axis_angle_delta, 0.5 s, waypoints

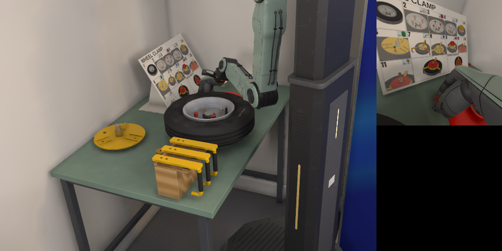R 573 -186 769, 22 32 -92, 82 -57 0, 3, tips 20 40 148, 21 72 150, 8 52 81, -13 50 72. Base. Camera -670 1215 1647, 61 -64 -47, -75 -66 -8

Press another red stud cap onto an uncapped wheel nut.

position: 0.2 0.2 0.2; rotation: -0.82 0.57 0.00 21.7; gripper: 0.0; thumb: 0.1 0.7 -0.2; index: 0.1 -0.7 -0.2; middle: 0.0 0.1 -0.5; ring: 0.0 0.1 -0.3
base: 0.0 0.0 0.0
